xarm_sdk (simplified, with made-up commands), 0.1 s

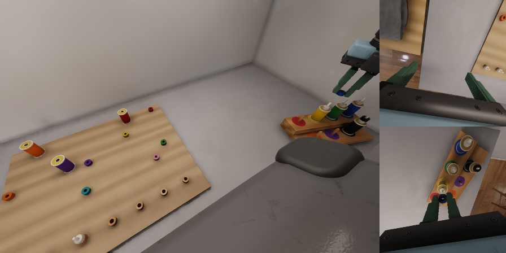R 285 -610 165, 0 0 -100, -94 -35 0, 19. L 352 507 181, 0 0 -100, 0 -100 0, 110. Base. Head -30 50. Camera 207 -38 420, 56 -32 -77, -50 -87 0
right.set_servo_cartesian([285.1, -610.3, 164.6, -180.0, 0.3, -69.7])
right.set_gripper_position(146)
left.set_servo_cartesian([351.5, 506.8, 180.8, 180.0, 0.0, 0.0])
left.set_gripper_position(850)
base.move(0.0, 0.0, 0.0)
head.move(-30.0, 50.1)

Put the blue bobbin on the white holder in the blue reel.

right.set_servo_cartesian([267.1, -661.3, 173.4, -180.2, -0.2, -74.2])
right.set_gripper_position(1)
left.set_servo_cartesian([351.6, 506.9, 181.0, 180.0, 0.0, 0.0])
base.move(-0.1, 0.0, 0.0)
head.move(-29.9, 50.1)
